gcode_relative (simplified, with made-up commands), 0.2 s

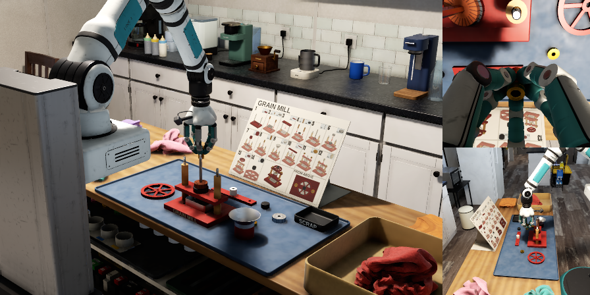R 593 110 180, -1 0 -100, 85 52 -1, 14, tips 0 -14 146, 13 -4 147, 8 12 146, -9 13 146, -14 -5 147. Base. Camera -710 -1021 804, 73 59 -34, 63 -78 0

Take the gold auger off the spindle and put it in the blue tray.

G91 G1 X22.0 Y18.2 Z-35.6 A0.0 B0.0 C0.0 S0.0
